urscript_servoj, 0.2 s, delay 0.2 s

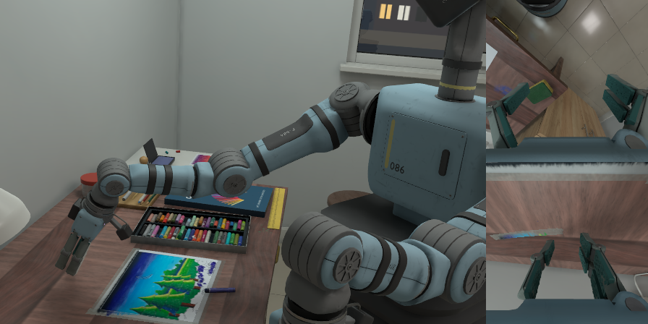R joints 51 24 43 -2 -76 28, 547 -502 57, 24 -38 -89, 71 69 -11, 45. L joints 70 0 45 0 -115 0, 553 212 180, 0 0 -100, 0 100 0, 120. Torso joints 290. Camera 905 528 653, -58 -75 -32, -80 60 7
servoj([0.8926, 0.4256, 0.7511, -0.0421, -1.3271, 0.4877]) # right
rq_move(160) # right
servoj([1.2268, -0.0002, 0.7771, -0.0004, -2.0059, -0.0008]) # left
rq_move(0) # left
set_torso([0.290])

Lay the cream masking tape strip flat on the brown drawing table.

servoj([0.8914, 0.4354, 0.7494, -0.0350, -1.3254, 0.4815]) # right
servoj([1.2257, -0.0004, 0.7797, -0.0010, -2.0070, -0.0006]) # left
